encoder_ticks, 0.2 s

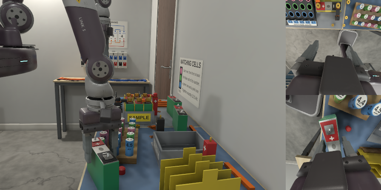R joints -15 48 29 86 -1 17 -107, 439 -86 82, 0 0 -100, 84 54 0, 55. L joints 35 8 17 113 0 42 -35, 329 377 330, 0 0 -100, 0 -100 0, 94. Torso joints 824. Base. Camera 568 -567 349, -5 98 -21, 100 6 3
1874,2593,2382,3026,2041,2240,834,55,2446,2138,2244,3335,2048,2522,1650,94,824,0,0,2048

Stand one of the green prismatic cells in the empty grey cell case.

1879,2595,2381,3025,2059,2241,812,22,2445,2138,2244,3335,2047,2523,1651,94,824,0,0,2048
